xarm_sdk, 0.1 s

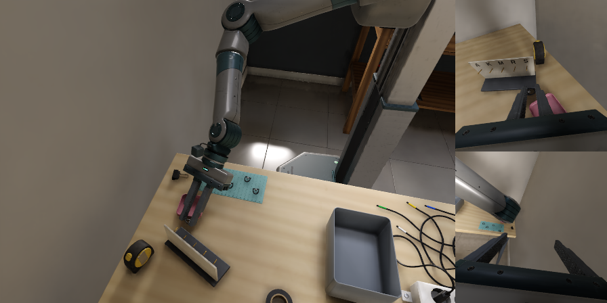R 509 23 442, 46 78 -43, 88 -36 30, 128. L 548 678 37, 29 66 -69, 92 -40 0, 22. Camera 362 1061 739, 13 -68 -72, -98 -18 -1
right.set_servo_cartesian([509.0, 22.7, 442.2, 144.7, -58.3, 98.9])
right.set_gripper_position(850)
left.set_servo_cartesian([548.1, 677.7, 37.3, 179.9, -46.1, 66.3])
left.set_gripper_position(148)

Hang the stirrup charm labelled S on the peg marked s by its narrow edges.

right.set_servo_cartesian([509.0, 22.6, 442.1, 144.6, -58.3, 99.0])
left.set_servo_cartesian([522.3, 677.2, 37.1, 180.0, -46.1, 75.3])
left.set_gripper_position(138)
